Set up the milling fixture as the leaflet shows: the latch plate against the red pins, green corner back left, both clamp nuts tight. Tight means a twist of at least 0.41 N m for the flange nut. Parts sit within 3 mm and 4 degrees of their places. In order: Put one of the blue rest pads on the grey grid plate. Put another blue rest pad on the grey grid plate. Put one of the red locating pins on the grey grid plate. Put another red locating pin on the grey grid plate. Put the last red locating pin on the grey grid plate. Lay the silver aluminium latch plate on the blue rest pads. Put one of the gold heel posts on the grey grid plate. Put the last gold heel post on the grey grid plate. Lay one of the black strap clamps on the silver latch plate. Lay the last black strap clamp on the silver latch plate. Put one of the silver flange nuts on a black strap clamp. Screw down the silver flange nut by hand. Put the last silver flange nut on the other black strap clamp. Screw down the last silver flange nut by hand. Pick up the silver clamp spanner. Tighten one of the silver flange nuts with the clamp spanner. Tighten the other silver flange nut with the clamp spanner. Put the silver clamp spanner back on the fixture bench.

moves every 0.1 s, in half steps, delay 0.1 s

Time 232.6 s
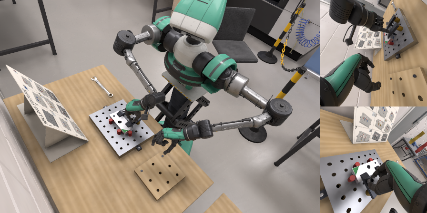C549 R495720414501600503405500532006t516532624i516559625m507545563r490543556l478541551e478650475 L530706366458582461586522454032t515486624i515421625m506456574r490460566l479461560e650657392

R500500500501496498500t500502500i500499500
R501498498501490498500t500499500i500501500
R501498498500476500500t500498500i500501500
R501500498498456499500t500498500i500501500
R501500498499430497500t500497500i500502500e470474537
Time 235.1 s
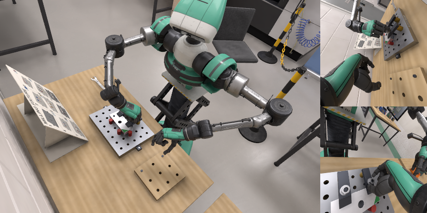C549 R496720413502600502600498505015t515526624i515568626m507544574r490540566l479539560e465668492 L530706366458582461586522454032t515486624i515421625m506456574r490460566l479461560e650657392

R500500500500396500500
R500498500499396502500
R500498500500420500500e557484447
R500498500501460503500
R497498501
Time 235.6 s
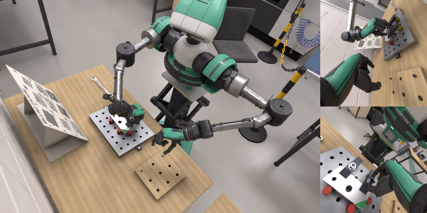C549 R496719413503600503564496577015t515526624i515568626m507544574r490540566l479539560e481665472 L530706365458582461586522454032t515486624i515421625m506456574r490460566l479461560e650657392

hold
hold
hold
R502498501500502500500t500503500i500497500
R502498501500506500500t500505500i500494500
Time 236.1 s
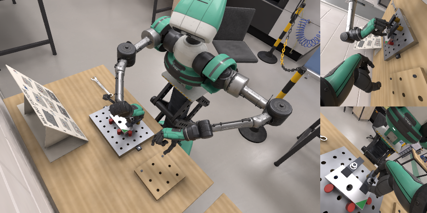C549 R496719414501600503562497578015t515526624i515568626m507544574r490540566l479539560e482664471 L530706365458582461586522454032t515486624i515421625m506456574r490460566l479461560e650657392

R500498500500508500500
R500500500500510500500t500504500i501494500
R500500500500520500500t500499500i501494500
R500500500502534501500i501494500
R500500500501560503500
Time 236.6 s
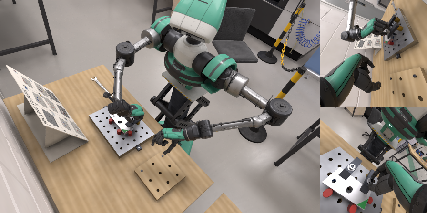C549 R496719413501600503575497566008t515529624i516559626m506544574r490540566l479539560e479665474 L530706365458582461586522454032t515486624i515421625m506456574r490460566l479461560e650657392

R500500500500586504500t501509498i501492497l500500499e440506565
R497498501501600503500t501516496i502486494m500500497r500500497l501500497
R497498501499604502500t502522493i503481491e434500589
R500500500499604502500m500500497r500500497
R500498500499602502500t504520494i504480492m500500497r500500497l501500497e452486588
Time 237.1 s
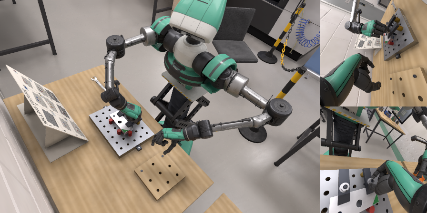C549 R496720413500600504600500494005t513531624i516558625m507544571r490540563l479539557e466666489 L530706365458582461586522454032t515486624i515421625m506456574r490460566l479461560e650657392

R500498500499602502500m500500497
R499500502501602503500i503481492m500500497r500500497
R501500503499594502500m500500497r500500497l500500498e483446554
R501500503499584502500t509519494m500500497l500500498e493430530
R500502500499578502500
